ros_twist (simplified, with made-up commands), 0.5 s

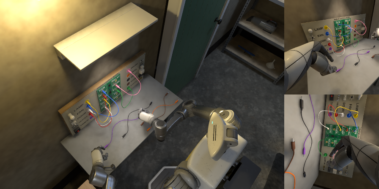R 561 -76 153, 52 -66 -54, 82 57 9, 9, tips 16 33 134, 16 69 135, 7 47 80, -11 44 72. L 528 319 176, 12 -51 -85, -94 22 -26, 8, tips 16 -33 134, 17 -68 135, 7 -47 80, -11 -44 71. Base. Camera 113 529 1492, 35 -43 -83, -72 -69 6

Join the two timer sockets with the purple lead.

right_twist: {linear: {x: 0.080, y: 0.001, z: -0.103}, angular: {x: -0.16, y: 0.11, z: -0.39}}
right_gripper: {position: 0.009}
right_thumb: {thumb_x: 0.000, thumb_y: 0.000, thumb_z: 0.000}
right_index: {index_x: 0.000, index_y: 0.000, index_z: 0.000}
right_middle: {middle_x: 0.000, middle_y: 0.000, middle_z: 0.000}
right_ring: {ring_x: 0.000, ring_y: 0.000, ring_z: 0.000}
left_twist: {linear: {x: 0.066, y: -0.008, z: -0.140}, angular: {x: -0.32, y: 0.55, z: 0.21}}
left_gripper: {position: 0.008}
left_thumb: {thumb_x: 0.000, thumb_y: 0.000, thumb_z: 0.000}
left_index: {index_x: 0.000, index_y: 0.000, index_z: 0.000}
left_middle: {middle_x: 0.000, middle_y: 0.000, middle_z: 0.000}
left_ring: {ring_x: 0.000, ring_y: 0.000, ring_z: 0.000}
cmd_vel: {linear: {x: 0.000, y: 0.000}, angular: {z: 0.000}}
